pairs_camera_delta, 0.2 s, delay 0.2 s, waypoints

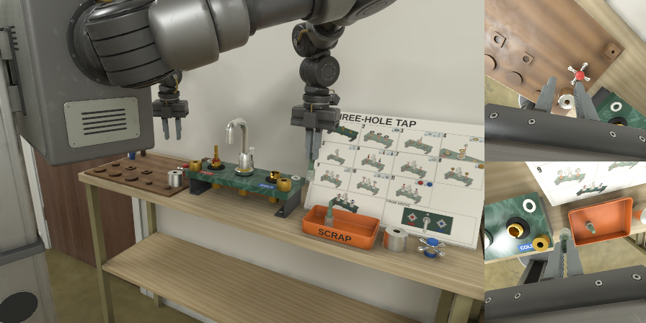R 180 -19 890, -2 95 32, 87 17 -47, 7. L -237 -88 1186, 0 90 43, 99 5 -10, 30. Base. Camera 434, 1 -95 -31

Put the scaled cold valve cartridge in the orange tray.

R: position x=+38 y=+22 z=-29 rotation rx=-0.1 ry=+0.7 rz=+0.4 grip=-7 | L: position x=-51 y=-3 z=+42 rotation rx=+2.2 ry=-7.0 rz=-2.5 | base forward=+0 left=+0 turn_left=+0.0
